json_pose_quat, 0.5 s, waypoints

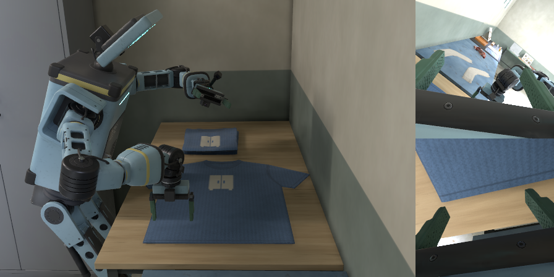R 350 -344 94, -1 0 -100, 100 -2 -1, 110. L 483 -31 395, 25 -97 4, -89 -21 40, 110. Base. Camera 529 -1630 831, -4 94 -34, 100 3 -3
{"right": {"position": [0.350, -0.344, 0.094], "rotation": [0.003, -0.715, -0.699, 0.001], "gripper": 0.110}, "left": {"position": [0.483, -0.031, 0.395], "rotation": [0.548, 0.623, -0.304, 0.467], "gripper": 0.110}, "base": [0.000, 0.000, 0.000]}

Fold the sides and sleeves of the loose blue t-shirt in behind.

{"right": {"position": [0.350, -0.344, 0.093]}, "left": {"position": [0.561, 0.071, 0.308], "rotation": [0.515, 0.764, 0.140, 0.362]}}
